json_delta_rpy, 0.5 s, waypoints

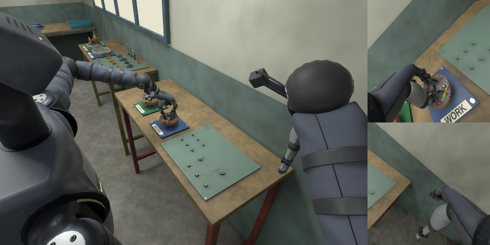R 505 -275 356, 0 0 -100, 100 0 0, 96, tips 15 -12 123, 21 106 124, 4 106 125, -13 107 122, -28 104 102. L 551 387 84, 2 0 -100, -98 19 -2, 31, tips 15 -24 124, 23 -69 126, 6 -69 125, -10 -41 66, -21 -39 60. Base. Camera 130 -389 672, 45 67 -60, 83 -56 0

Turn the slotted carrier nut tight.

{"right": {"position": {"x": 0.3, "y": -0.2, "z": -0.2}, "thumb": {"thumb_x": 0.0, "thumb_y": 0.1, "thumb_z": 0.0}}, "left": {"position": {"x": 1.4, "y": 0.5, "z": 0.5}, "rotation": {"roll": 0.0, "pitch": -0.1, "yaw": 48.7}, "thumb": {"thumb_x": -0.1, "thumb_y": -0.1, "thumb_z": 0.0}, "index": {"index_x": 0.0, "index_y": -0.1, "index_z": 0.0}, "middle": {"middle_x": 0.0, "middle_y": -0.1, "middle_z": 0.0}, "ring": {"ring_x": 0.0, "ring_y": -0.2, "ring_z": 0.1}, "little": {"little_x": 0.2, "little_y": 0.0, "little_z": 0.1}}, "base": {"forward": 0.1, "left": 0.0, "turn_left": 0.0}}
